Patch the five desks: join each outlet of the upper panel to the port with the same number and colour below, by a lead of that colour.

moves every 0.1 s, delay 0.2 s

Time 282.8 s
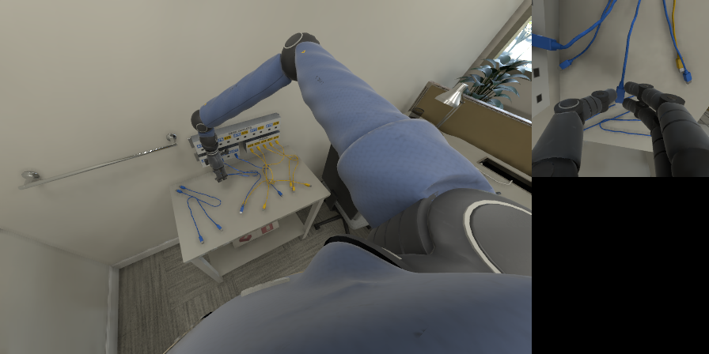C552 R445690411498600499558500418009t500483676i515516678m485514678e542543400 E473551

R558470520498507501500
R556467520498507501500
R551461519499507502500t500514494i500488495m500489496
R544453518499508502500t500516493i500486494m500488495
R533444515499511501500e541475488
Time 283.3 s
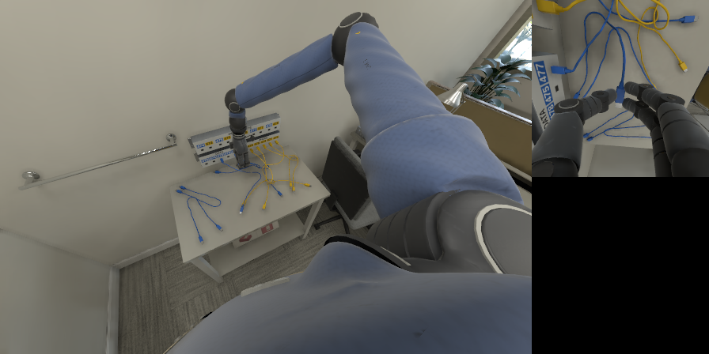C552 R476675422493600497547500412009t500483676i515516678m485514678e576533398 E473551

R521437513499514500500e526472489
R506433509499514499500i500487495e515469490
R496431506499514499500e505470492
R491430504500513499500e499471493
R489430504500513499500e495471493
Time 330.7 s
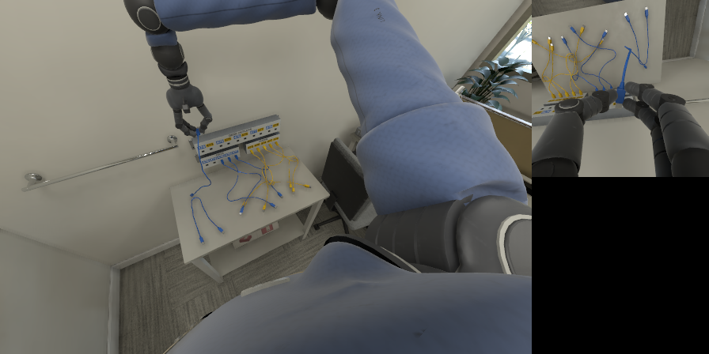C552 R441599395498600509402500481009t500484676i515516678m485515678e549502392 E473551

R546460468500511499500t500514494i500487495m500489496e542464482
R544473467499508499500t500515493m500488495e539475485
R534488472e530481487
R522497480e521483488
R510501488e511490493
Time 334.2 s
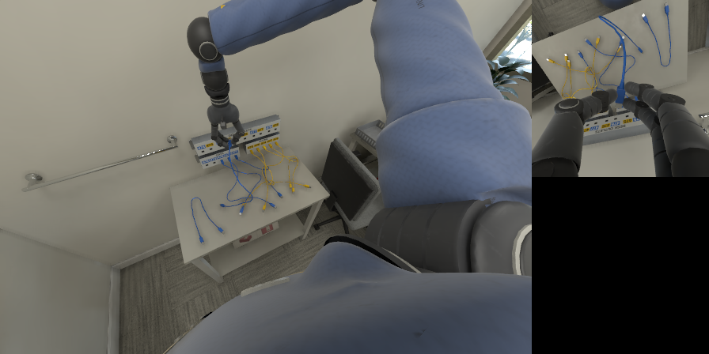C552 R467626402499600508401500487009t500484676i515516678m485515678e569503392 E473551

R498552541501492501500e492535511
R489555535501491500500e481537512
R478555526501490500500e469536511
R465554514501489500500e456536509
R454550504501489500500e447534506
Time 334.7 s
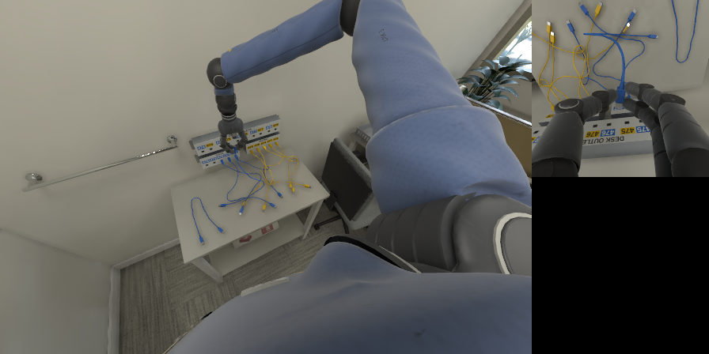C552 R463656421499600507404501472009t500484676i515516678m485515678e560521398 E473551

R447543493500490500500e441531502
R444539487500490499500
R446535485500490499500
R450532486500490500500
R460527492500493500500e455525492
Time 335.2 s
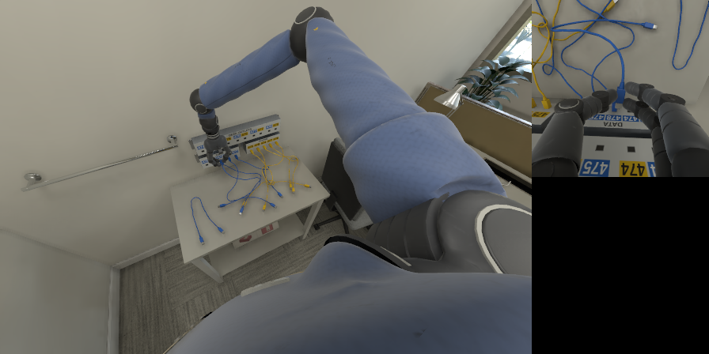C552 R438679419500600505411502454009t500484676i515516678m485515678e530536398 E473551

R469523497501496500500e463520492
R477520506501498501500
R483519513
R488515516
R491509514
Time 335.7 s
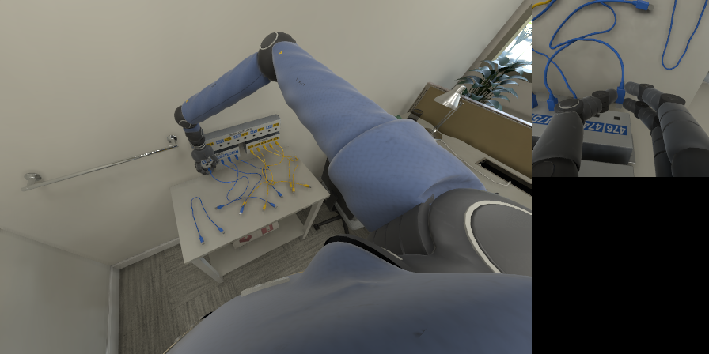C552 R423692421500600505415503448009t500484676i515516678m485515678e513547395 E473551

R495503508t500513495i500488495m500490496
Rt500510496i500491496m500492497
hold
hold
hold
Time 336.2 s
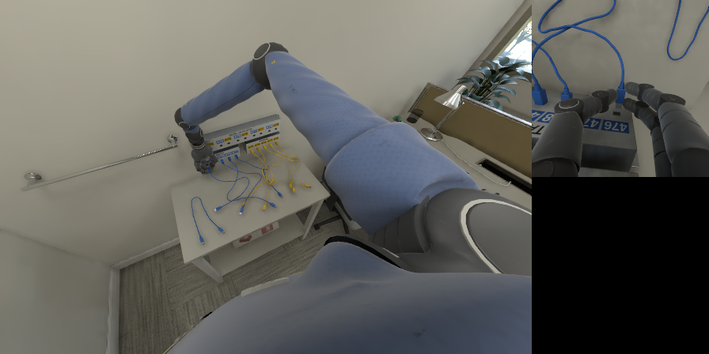C552 R420695425499600505415502448009t500484676i515516678m485515678e510550393 E473551

hold
hold
hold
hold
R499497501501500500500
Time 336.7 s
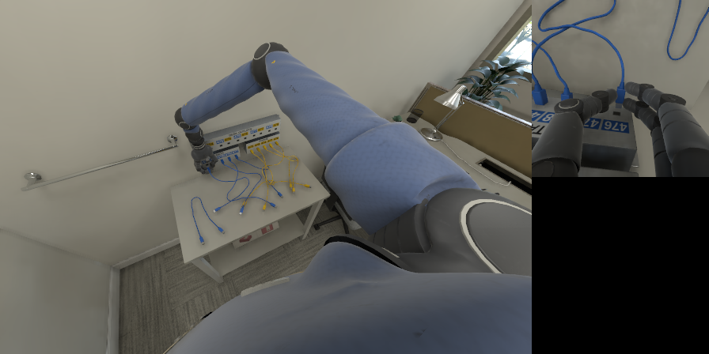C552 R420695425499600506415502448009t500484676i515516677m485515678e510550393 E473551

R498497503501501500500
R497497505
R497498505
R497498505501499500500
R497499504
R497498505500497500500
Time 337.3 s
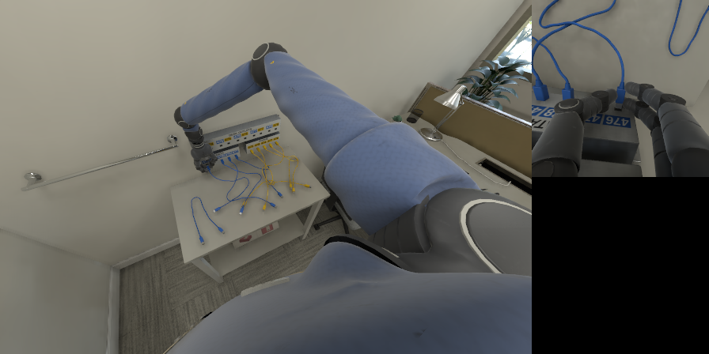C552 R419695428499600506414503448009t500484676i515516677m485515678e509551393 E473551

R498499506500496500500t500511496i500490497
R498499505t500513495i500489496m500490496
Rt500515494i500487496m500489496
Rt500515493i500487495m500488495
hold
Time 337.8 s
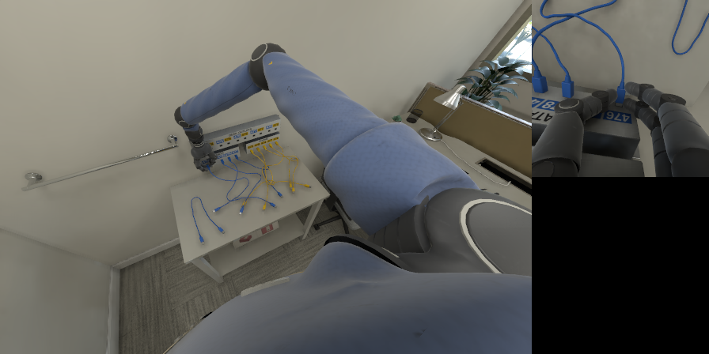C551 R418695430498600507417503445009t500484676i515516678m485515678e508551393 E473551

Rt500511495i500490496m500491496
Rt500504499i500497499m500497499
Rt500499500i500501500m500501500
Rt500498500i500502500m500502500
Rt500497500i500503500m500503500
Ri500502500
hold
R499498500i500499500m500503501
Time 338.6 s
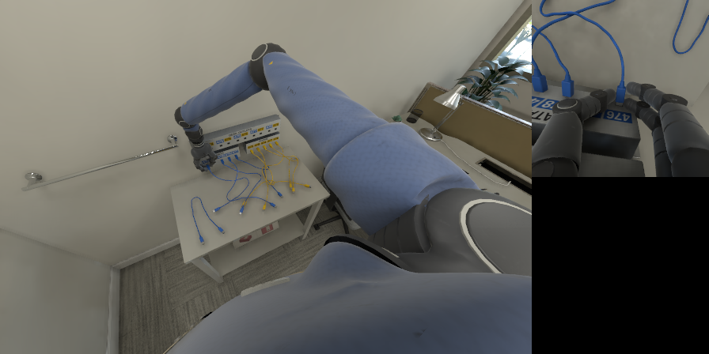C552 R418695430498600508417503444015t500480676i515520678m485517677e508551393 E473551

R500498498498500499500i500499500
R502499495500495499500m500503501
R503500493502490499500
R505501490503487500500
R506500490504486501500i500501500
R507501490505485501500t500499500
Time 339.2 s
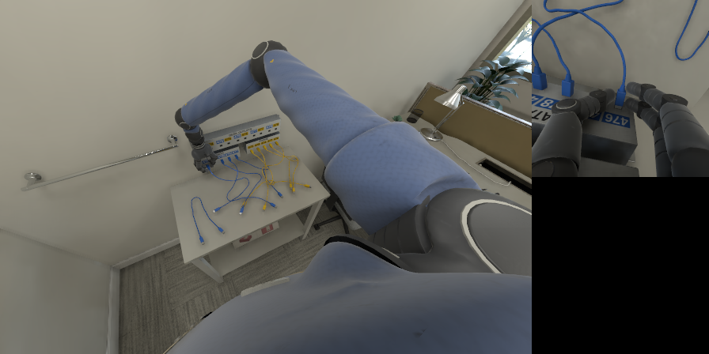C552 R420695427498599511424505435016t500480676i515519678m485519678e510548393 E473551

R506502491505485501500e519512507
R505502491505486501500
R506502493504488501500
R502499495503492501500
hold
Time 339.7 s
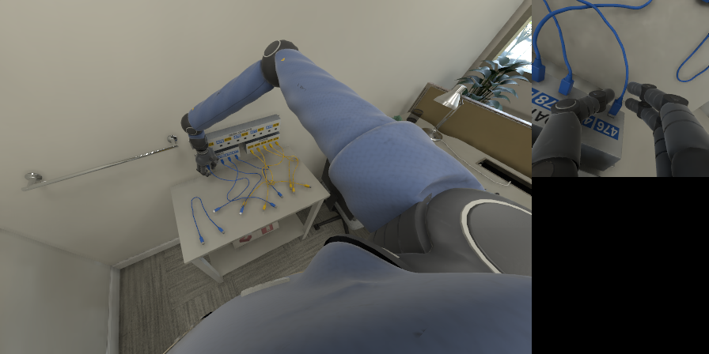C552 R423697424492598518443511418018t500479676i515520678m485519678e518549396 E473551

hold
hold
Rt500503500i500496500m500496500e511518502
R501499498500499500500t500504500m500495500
Rt500504500i500495500m500495500
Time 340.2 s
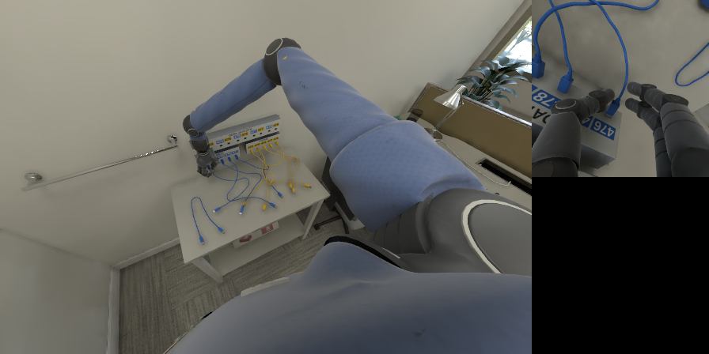C552 R423697423491598519446511417017t500479676i515519678m485519678e519549396 E473551

Rt500504500i500495500m500495500
R500498498t500504500i500495500m500495500
Rt500504500i500495500m500495500
R497497499t500501500i500495500m500495500
R494495500t500499500i500494500m500495500
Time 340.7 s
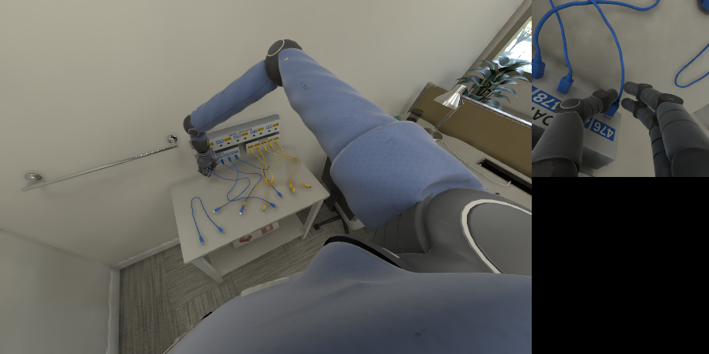C552 R423697423491598519446511416004t500485677i515513678m485511678e520549396 E473551

R493495503i500494499m500495500
R494497506i500493499m500499500
R495498508i500493499
R494498510i500493499
R494498510t500514494i500489494m500484493
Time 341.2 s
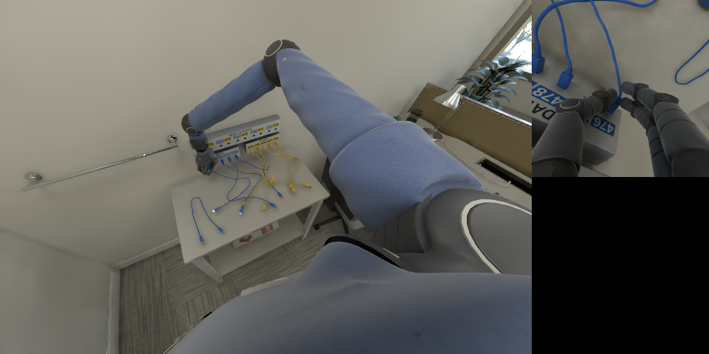C552 R421696425491598518446511416005t500483677i515509679m485512680e517550396 E473551

R494498509t500528486i500479488m500473487e500514500
R494498506t500538477i500471482m500465481
R495499504t500537478i500473484
R495499502t500535479i500475486m500466482
R495499502
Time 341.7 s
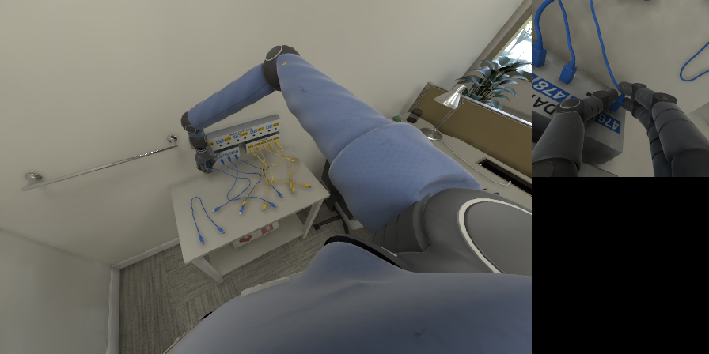C552 R420696428491598518446511416000t500486676i515504676m485512679e517553396 E473551

R495499502
R495499502
hold
hold
R494499503
